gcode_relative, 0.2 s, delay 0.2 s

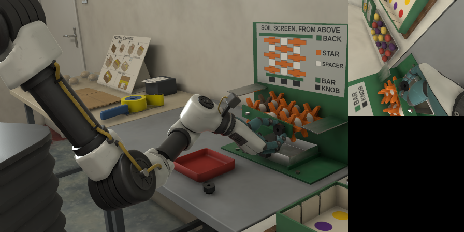R 501 -548 117, 82 -58 -1, -34 -46 -82, 21, tips 15 29 124, 21 66 125, 7 63 125, -10 43 56, -22 42 51. Base. Camera -494 -660 480, 89 35 -30, 34 -94 -8

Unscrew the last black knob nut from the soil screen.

G91 G1 X-0.9 Y0.3 Z0.2 A0.8 B-0.6 C0.0 S1.3
M100 (thumb) -4.3 -38.7 23.2
M100 (index) 1.6 22.4 9.9
M100 (middle) 1.8 19.7 11.0
